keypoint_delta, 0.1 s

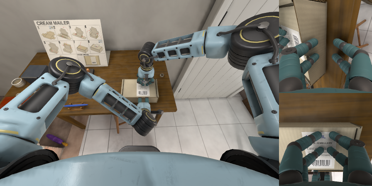R 34 497 390, 0 99 10, 100 0 1, 13, tips 19 -15 131, 19 15 131, -19 11 129, -19 -11 129. L 21 544 260, 0 72 69, 0 69 -72, 29, tips 19 23 131, 19 -23 131, -19 -22 131, -19 23 131. Base. Head 0 58. Camera 579, 0 85 53, 100 0 0

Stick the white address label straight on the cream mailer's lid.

R501508477505499500496499500t500500500i500500500m500507503r500494503 L500500501500503496500497502t500500500i500499500m500499500r500500500 B500500500 E500499
